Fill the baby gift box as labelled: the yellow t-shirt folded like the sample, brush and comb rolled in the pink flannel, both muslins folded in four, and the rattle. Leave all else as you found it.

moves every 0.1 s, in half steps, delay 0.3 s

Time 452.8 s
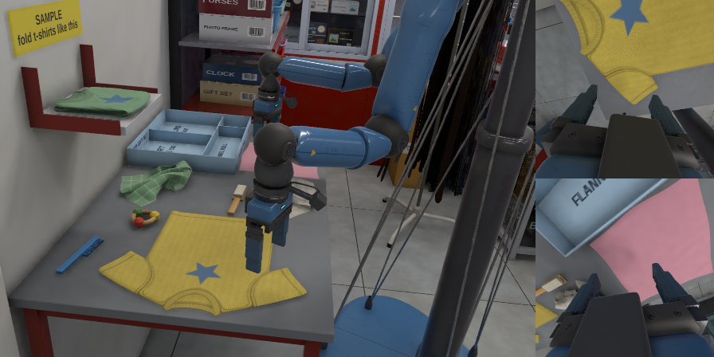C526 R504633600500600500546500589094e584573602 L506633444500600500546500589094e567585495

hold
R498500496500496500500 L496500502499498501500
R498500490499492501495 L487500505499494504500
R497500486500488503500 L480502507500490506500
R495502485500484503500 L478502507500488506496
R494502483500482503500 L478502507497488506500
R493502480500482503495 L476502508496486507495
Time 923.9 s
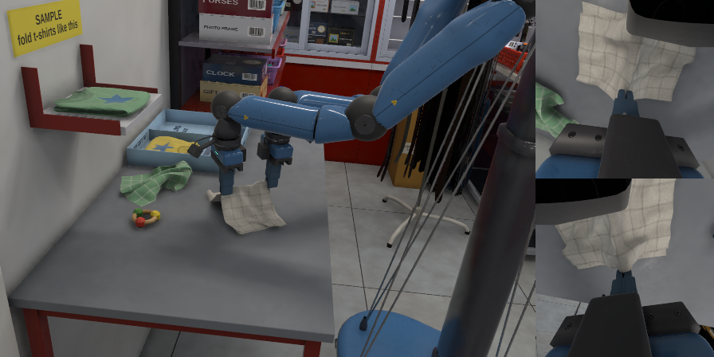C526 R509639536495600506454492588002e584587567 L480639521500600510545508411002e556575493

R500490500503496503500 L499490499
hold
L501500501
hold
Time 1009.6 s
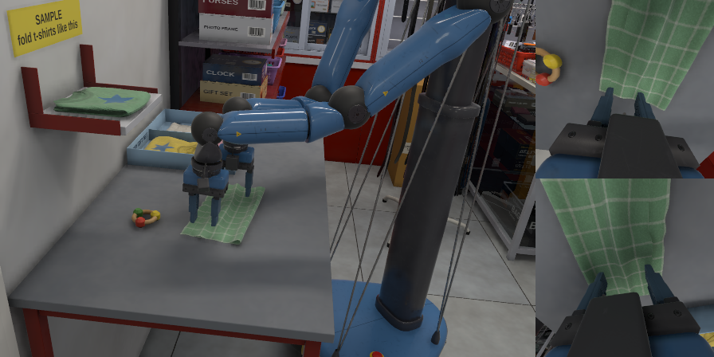C526 R484650543500600500401500513069e542598597 L470646495497600501599503486040e549576510

R484492499501480499500 L516498506501480499500
R482492499501476499495 L517496508501478499500
R479492500500472500500 L519496509504474498500
R479494500499470501500 L520498510504472498500
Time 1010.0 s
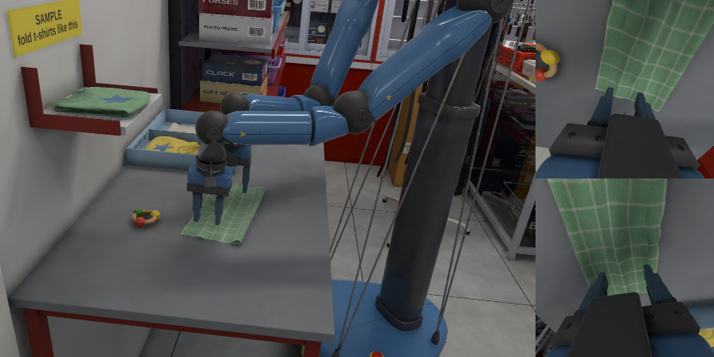C526 R482648543500600500400500506065e541597596 L472646495497600501600504493040e552578511

R477494498499468501500 L522498512501470499500
R476494497500468500496 L523498513501470499500
R477494495500468500500 L522498512503468500500
R479494497500468500500 L522498512504468498500
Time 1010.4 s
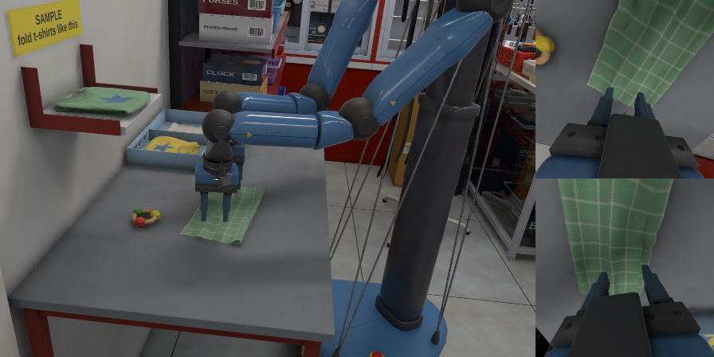C526 R477647543500600500402500482060e537595594 L477645498497600503599502516040e558583512

R481496497500468500500 L520498513503470497500
R483498495500468500496 L518498513501470499500
R483498495500472500500 L518500513501472499500
R487498496500474500500 L515500513503474500500
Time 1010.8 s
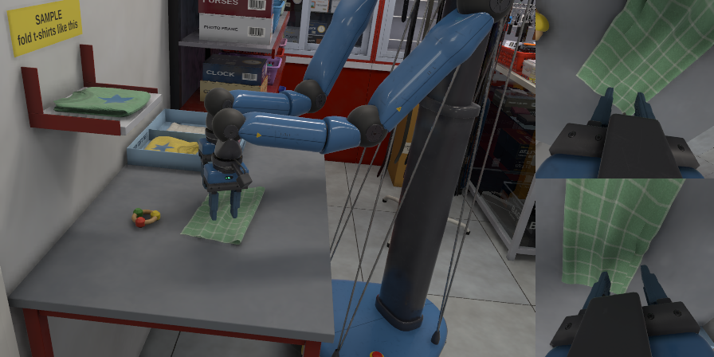C526 R472646542500600500408500460056e534593592 L481645500497600504593501537040e561587513

R490498493499474501500 L515500513500476500500
R492500490500476500497 L513502515500476500500
R495502487500474500500 L512504519501474499500
R495504485500472500500 L512504522501472499500
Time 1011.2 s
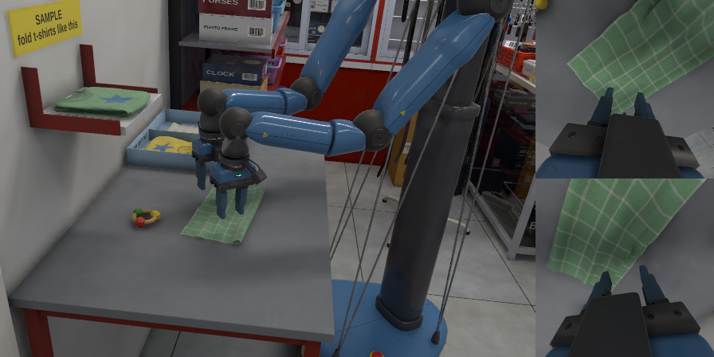C526 R468645541501600500420501441052e530591591 L485644503497600505583500556040e565590515

R494506483500472500500 L512506522500470500500
R494506483500472500497 L512508522500470500500
R493506480499472501500 L511508524500470500500
R493506478499472501500 L513510525500470500500
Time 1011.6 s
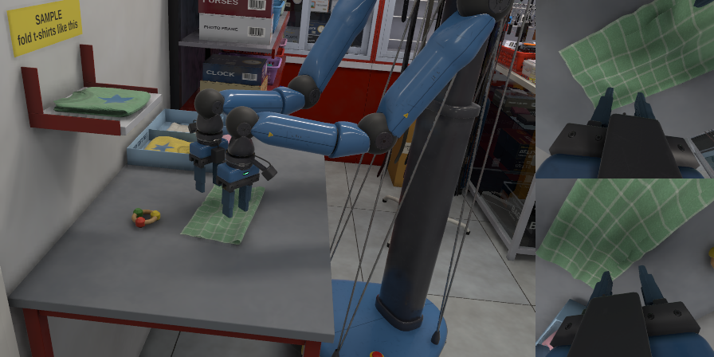C526 R467646538501600500433501425049e529589589 L488645507496600504569499572040e569592517

R496508478500472500500 L513510525500472500500
R495506479500474500497 L510508525500472500500
R496506480500476500500 L508510524500474500500
R496506480500478500500 L508508521500476500500
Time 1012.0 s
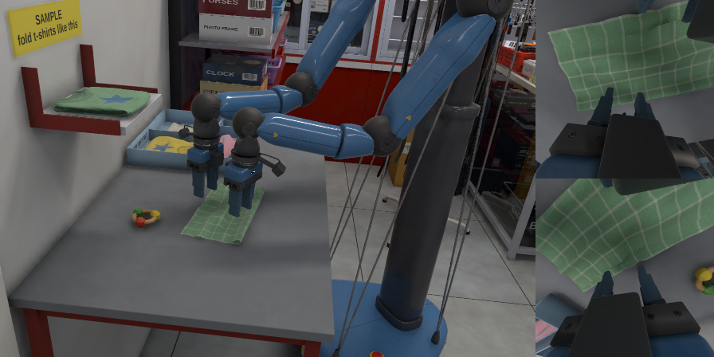C526 R465648533500600500454500411046e526585584 L491647513495600503548500588040e573595520

R496506483499480501500 L509506519500478500500
R497504486499482501497 L508506518500480500500
R497504489500484500500 L506506514500484500500
R498504490500488500500 L505504510500488500500
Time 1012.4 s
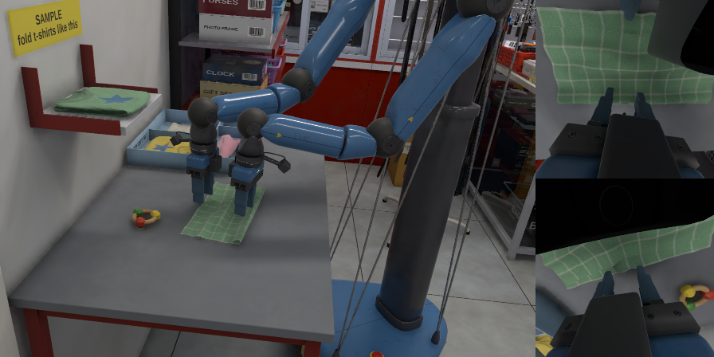C526 R464650529501600501469501405043e524583582 L492649517495600502532500595040e575596521

L503502506
hold
hold
R501506501 L499504501
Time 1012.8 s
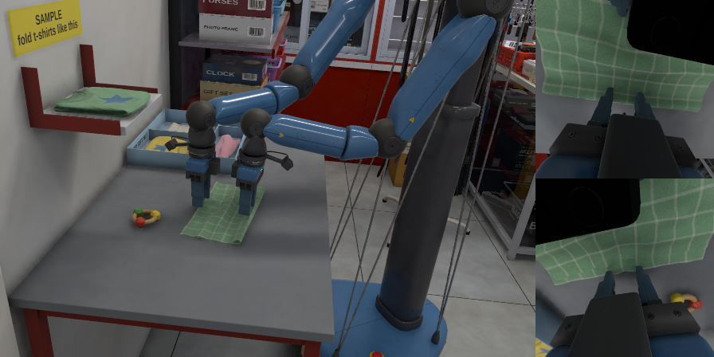C526 R464651527500600500481500402040e522580579 L494651520495600501519500598040e577596523

R503512503 L500510503
R503514503 L502514504
R503512503 L500514503
R501508501 L499508501
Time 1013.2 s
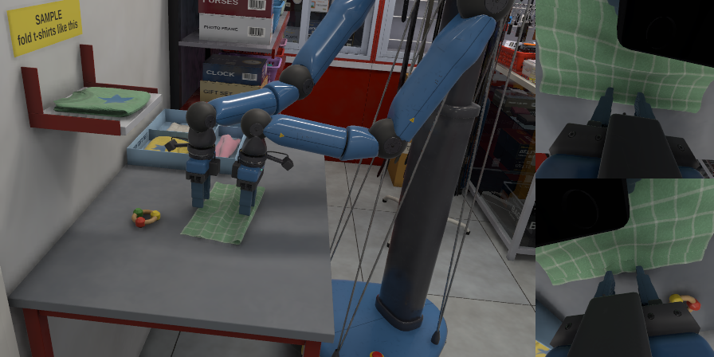C526 R464651527500600500481500402040e522580579 L494651521495600501519500598040e577596523

R501506501 L500504500
R500504500 L501504501
hold
R500504500
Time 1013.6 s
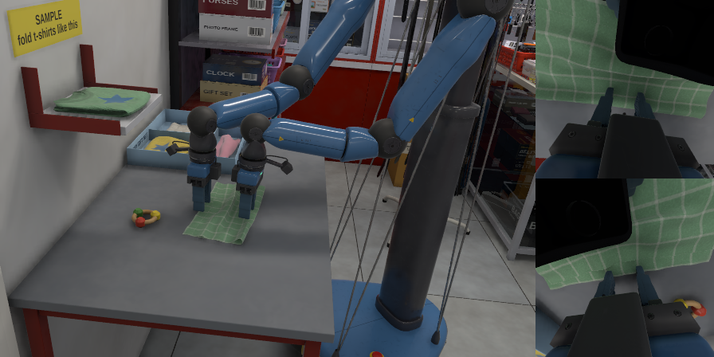C526 R464654527500600500481500402040e522580580 L494654521495600501519500598040e577596523

L500504500
hold
hold
hold
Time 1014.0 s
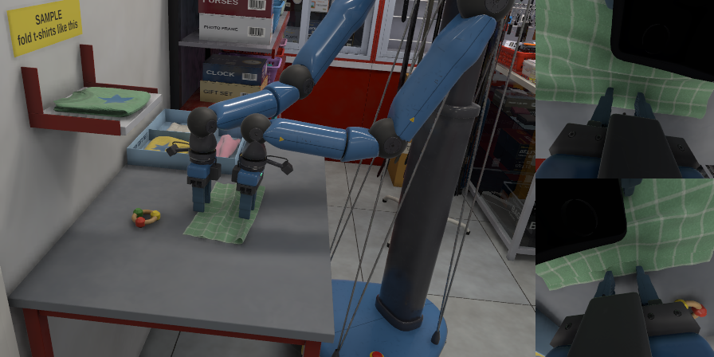C526 R464654527500600500481500402040e522580579 L494654521495600501519500598040e577596523

R501504501500498500497 L500504500500500500497
hold
hold
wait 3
R500504500501500499497 L501504499500500500497
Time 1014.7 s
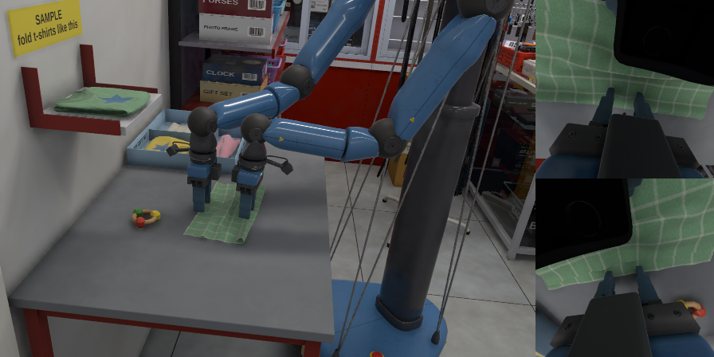C526 R464654527500600500482500402038e522580580 L494654521495600501519500598037e577596523

hold
R500504500500500500500
L500504500
hold
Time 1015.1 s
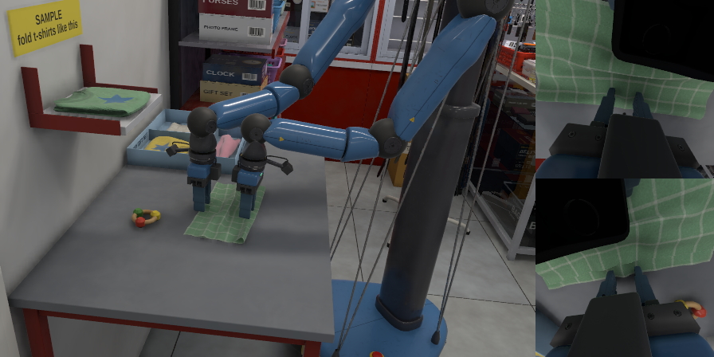C526 R464654527500600500482500402034e522580579 L494654521495600501519500598034e577596523

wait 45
R501504501500500500496 L500504500500500500496
hold
hold
hold
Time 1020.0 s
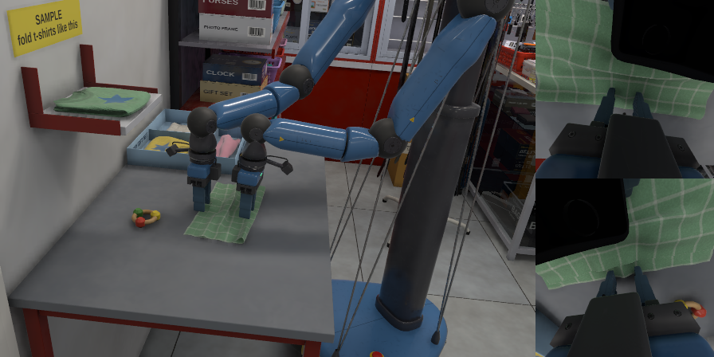C526 R464654527500600500482500402034e522580579 L494654522495600501519500598034e577596523

hold
hold
R500504500500500500497 L501504499500500500497
hold
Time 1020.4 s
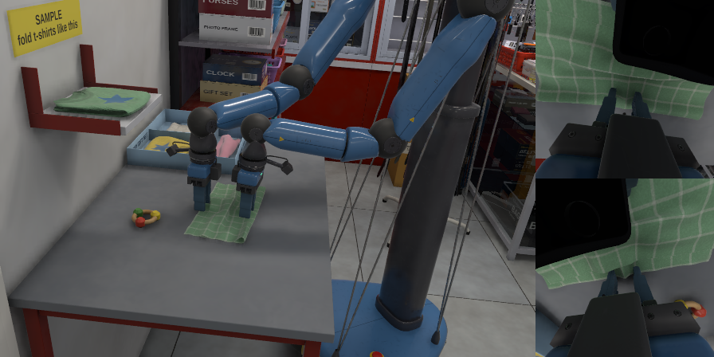C526 R464654527500600500482500402031e522580580 L494654522495600501519500598031e577596523

hold
R500504500500500500495 L500504500500500500494
hold
hold
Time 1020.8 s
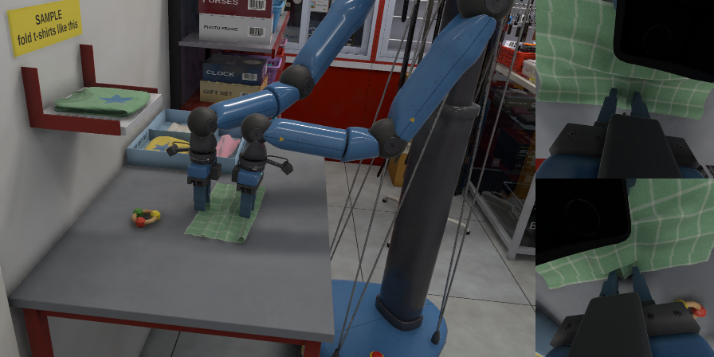C526 R464654527500600500482500402028e522580580 L494654521495600501519500598028e577597523

hold
R501504501501500499495 L500504500500500500495
hold
R500504500500500500500
hold
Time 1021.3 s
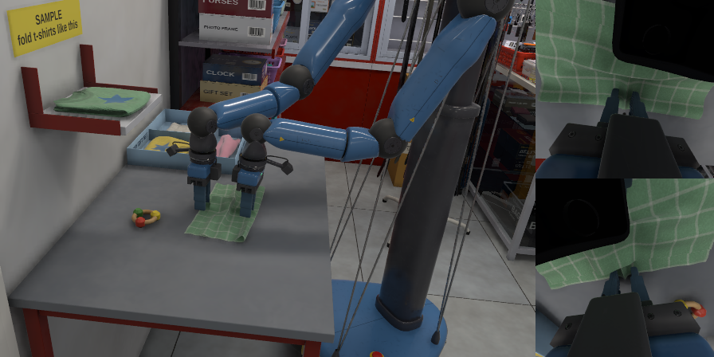C526 R464654527500600500482500402023e522580580 L494654522495600501519500598023e577597523

hold
R501504501500500500495 L500504497500500500494
hold
L500504500
hold
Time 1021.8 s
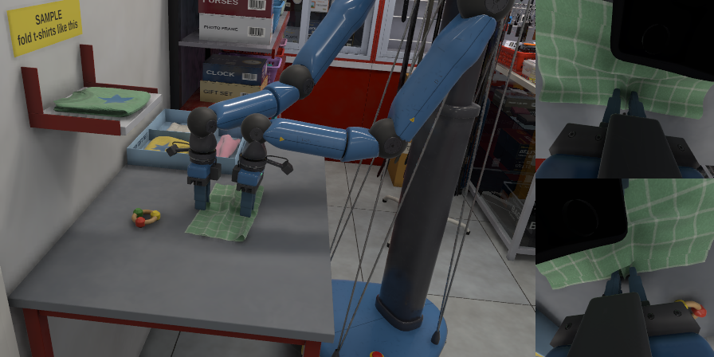C526 R464654527500600500481500402018e522580579 L494654522495600501519500598018e577597523

R500504500501500499494 L500504500500500500494
R500504500501500499494 L500504500500500500494
R500504500500500500495 L500504500500500500495
hold
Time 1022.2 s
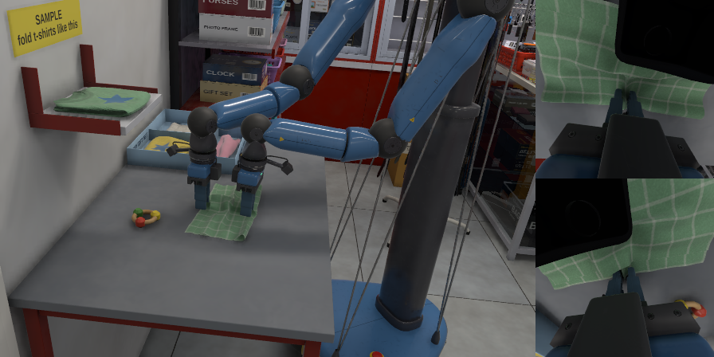C526 R464654527500600500481500402013e522581580 L494654521495600501519500598013e577597523

hold
hold
hold
hold
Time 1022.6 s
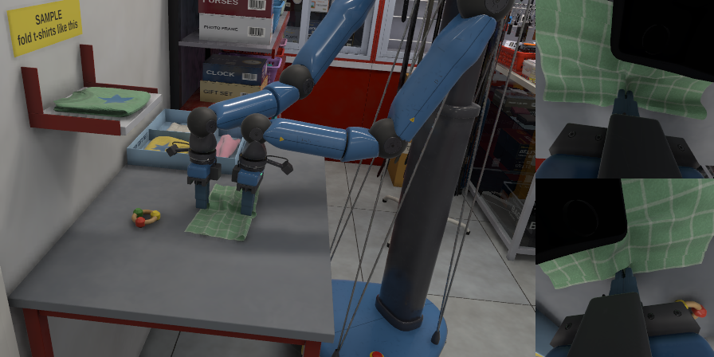C526 R464654527500600500481500402005e522580579 L494654522495600501519500598002e577597523

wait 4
R501496501 L501496499
R500488500 L501488499
R499480499 L499482499
R500476500 L500476500
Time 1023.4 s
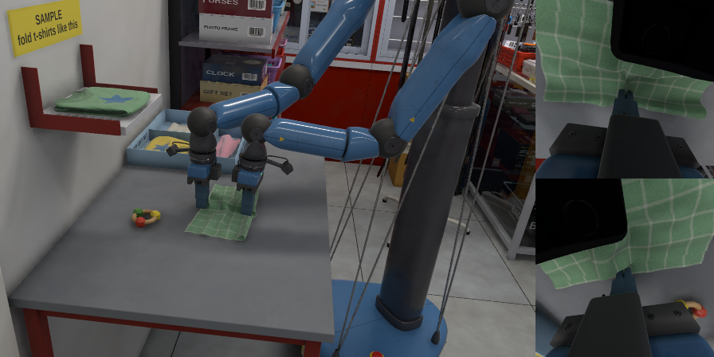C526 R464654527500600500481500402002e522580579 L494654522495600501519500598002e577597523

R501474501 L500474500
R501474501 L501474501
R500474500 L500474500
R501474501497500500500 L500474500497500500500
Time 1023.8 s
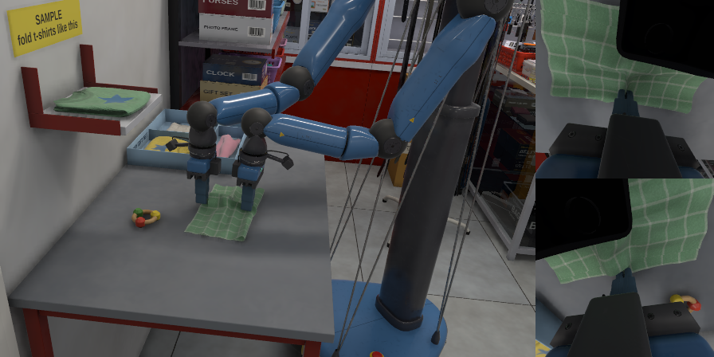C526 R464650527500600500481500402002e523581580 L494650521495600501519500598002e577597523

R501472501492500500500 L501472501493500502500
R503472503489500501500 L503470503490500502500
R504470501489500501500 L504470501489500501500
R504472501489500501500 L504472501487500502500
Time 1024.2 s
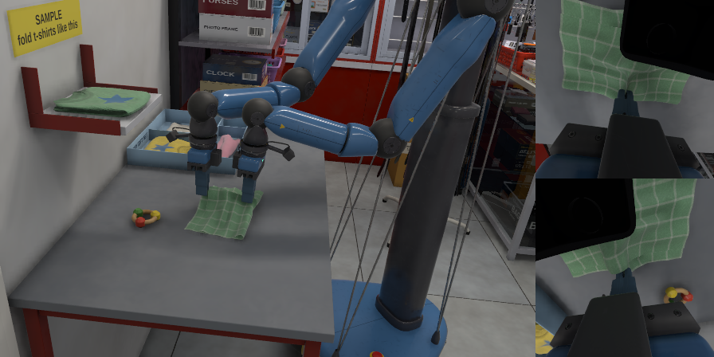C526 R464643527500600497481497402002e524583582 L494643521494600498519503598002e577597523

R503474500489500501500 L504474501487500502500
R503478500489500501500 L504476501489500501500
R501480501492500500500 L503480500492500500500
R501484501494500500500 L501486501493500502500
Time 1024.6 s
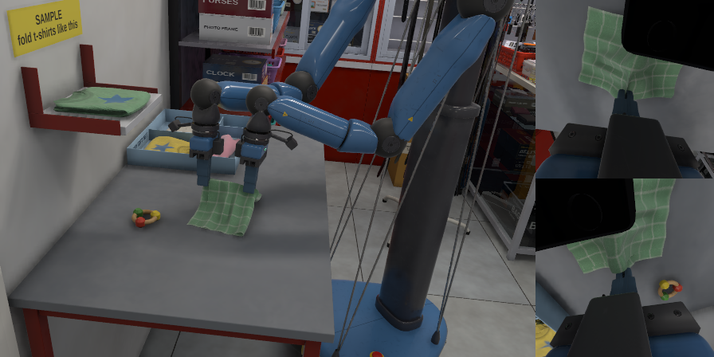C526 R465637527499599488481488402002e526586586 L495637522492599489519512597002e577597525

R503492500 L501492501
R503498500497500500500
hold
hold
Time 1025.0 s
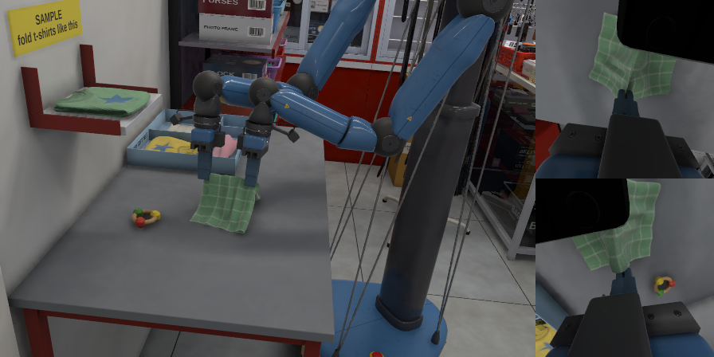C526 R465634528499599483482483403002e527588587 L495634522491598484519517597002e577597526

hold
hold
R501490501496502502500 L501490501494502500500
R502482504490504502500 L503482500489502503500
R505476507485504502500 L503476500486504503500
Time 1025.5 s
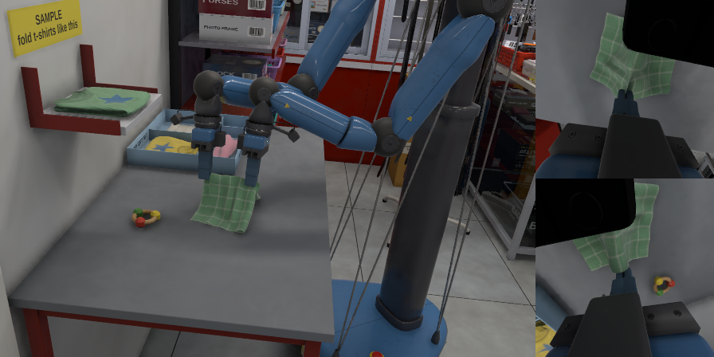C526 R466634528499598482482482403002e528588588 L495634522492598484519517597002e577597526

R505472507482504502500 L504472501482506502500
R505468507480504504500 L504468501480506504500
R505468507480506504500 L504466501480504504500
R506468508482506502500 L504466501480506504500
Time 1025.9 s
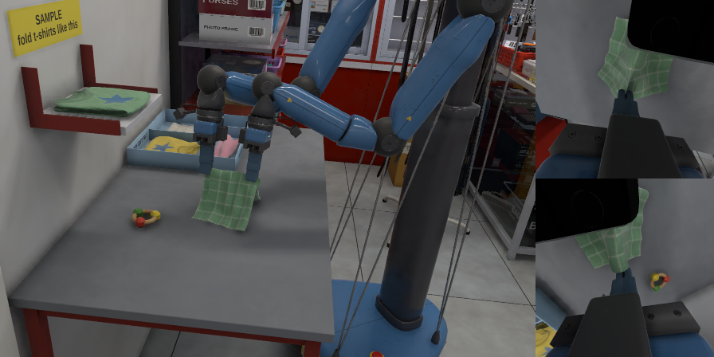C526 R466629528496596474479474406002e530590591 L496629522489597476521526594002e578597527

R506466508482506502500 L504466501480508504500
R508468510483508504500 L506470503482506502500
R508470512483510504500 L504470504485508502500
R509472514486510503500 L506472505486510503500
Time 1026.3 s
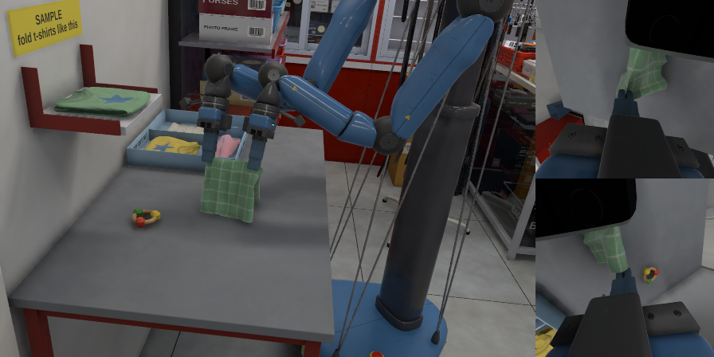C526 R467622530493592460476460412002e533594596 L497622522485591463524540588002e579597530

R511474518489510503500 L506474505487510505500
R511474521489514503500 L506474508489514503500
R513476525489516503500 L506476508489516503500
R515476528490516505500 L508476510489518506500
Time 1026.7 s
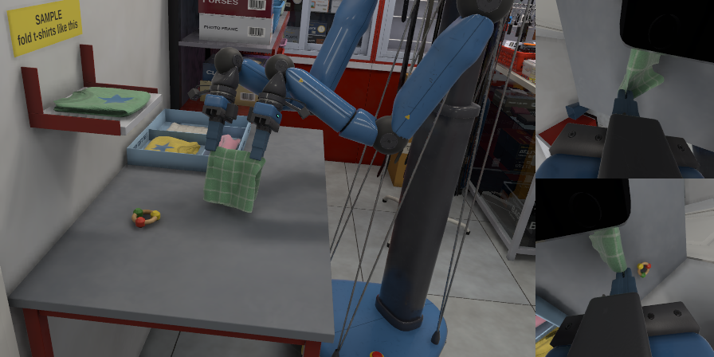C526 R469615533487586451471449419002e538597601 L498616523480586453529551581002e580598532

R515476528490518505500 L508476512490518505500
R517478529490520505500 L508476512490518505500
R517480532493520505500 L508480512492520503500
R517480532493518505500 L506482514493520505500
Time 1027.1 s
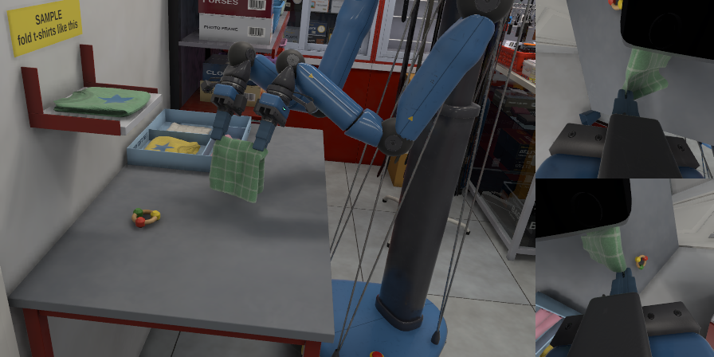C526 R472610539477581446464442427002e544600606 L499610525470581450536558573002e584599533

R516482530494518503500 L506482517494518503500
R516484533497518503500 L506482517494518503500
R519486536497518503500 L507484520497518503500
R522486539497520503500 L508486524497520503500
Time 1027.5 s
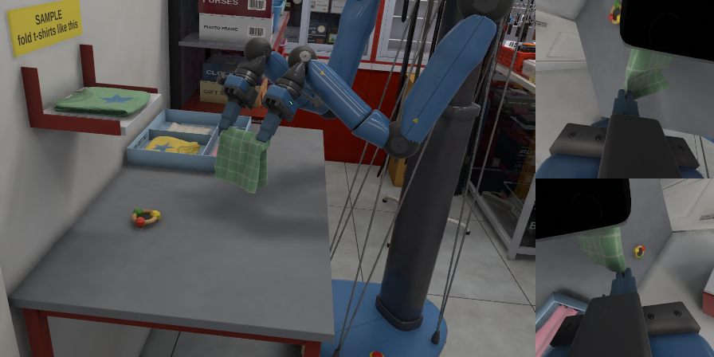C526 R476605546467577446456436437002e552603612 L501606528460577450545564563002e588600533

R522484541497520503500 L507486525497520503500
R522484541497520503500 L506486527497520503500
R520486540497520503500 L507486528497520503500
R519490536497518503500 L507488525497518503500
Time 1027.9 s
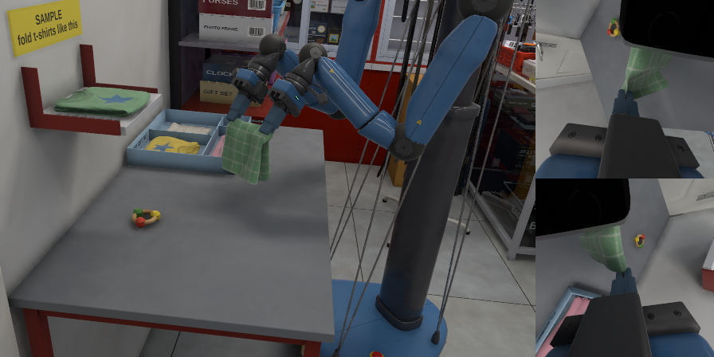C526 R480602554457575450448434446002e560604616 L502602533451575455552566554002e592601533

R519490533497516503500 L504490522497516503500
R515492528499514501500 L502492518497512503500
R511494521499510501500 L503494514499510501500
R505496510 L503496508
